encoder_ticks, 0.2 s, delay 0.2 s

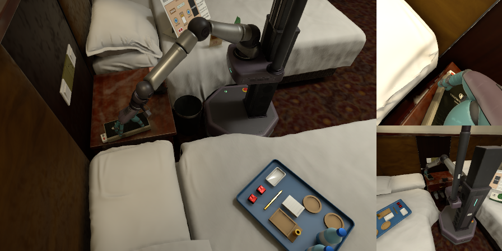R joints -26 66 10 52 -30 29 31, 704 374 623, -1 0 -100, 94 33 -1, 96, tips 16 -12 123, 24 103 125, 6 106 125, -10 41 66, -21 40 59. Torso joints 433. Base. Camera 476 1062 1546, -5 -59 -80, -100 10 -1
1747,2797,2160,2637,1706,2377,2395,96,16,-12,123,24,103,125,6,106,125,-10,41,66,-21,40,59,433,0,0,2048

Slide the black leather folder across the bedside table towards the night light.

1732,2843,2176,2550,1712,2412,2370,96,16,-11,123,24,105,125,6,106,125,-10,41,65,-21,40,59,433,0,0,2048
